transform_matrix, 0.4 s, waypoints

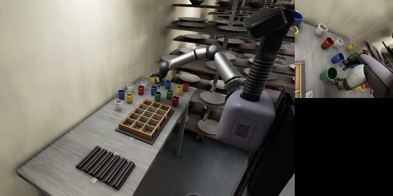R 580 -340 144, 0 0 -100, 58 -81 0, 34, tips 13 16 105, 21 63 106, 5 62 106, -9 34 55. Base. Camera 145 703 696, 38 -77 -50, -89 -46 4
matrix: 0.812 0.583 -0.003 0.580 0.583 -0.812 -0.002 -0.340 -0.004 0.000 -1.000 0.144; gripper: 0.034; thumb: 0.013 0.016 0.105; index: 0.021 0.063 0.106; middle: 0.005 0.062 0.106; ring: -0.009 0.034 0.055
base: 0.000 0.000 0.000

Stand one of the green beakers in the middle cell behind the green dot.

matrix: 0.789 0.615 -0.001 0.588 0.615 -0.789 -0.003 -0.365 -0.002 0.002 -1.000 0.096; gripper: 0.062; thumb: 0.013 0.002 0.105; index: 0.020 0.077 0.106; middle: 0.005 0.077 0.106
